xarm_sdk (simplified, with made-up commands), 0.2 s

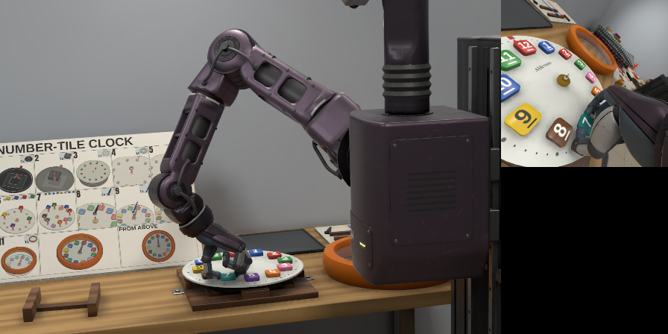R 280 -351 817, 0 -2 -100, -100 -9 0, 11, tips 14 22 91, 14 55 91, 6 37 53, -8 35 48, -18 35 43. Base. Camera 391 1105 1276, -11 -98 -17, -99 12 -4
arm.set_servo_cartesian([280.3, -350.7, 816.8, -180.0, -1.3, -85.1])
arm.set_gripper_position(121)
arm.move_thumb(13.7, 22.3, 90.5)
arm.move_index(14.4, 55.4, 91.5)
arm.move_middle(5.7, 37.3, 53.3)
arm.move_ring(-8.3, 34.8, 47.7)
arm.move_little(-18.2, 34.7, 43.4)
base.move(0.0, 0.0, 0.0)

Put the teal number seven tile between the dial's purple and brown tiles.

arm.set_servo_cartesian([280.4, -350.7, 814.7, -179.8, -1.2, -85.2])
arm.set_gripper_position(0)
arm.move_thumb(14.7, 29.3, 88.5)
arm.move_index(15.4, 48.4, 88.5)
arm.move_middle(5.7, 37.4, 53.4)
arm.move_ring(-8.3, 35.0, 47.5)
arm.move_little(-17.9, 34.8, 43.4)
base.move(0.0, -0.1, 0.0)
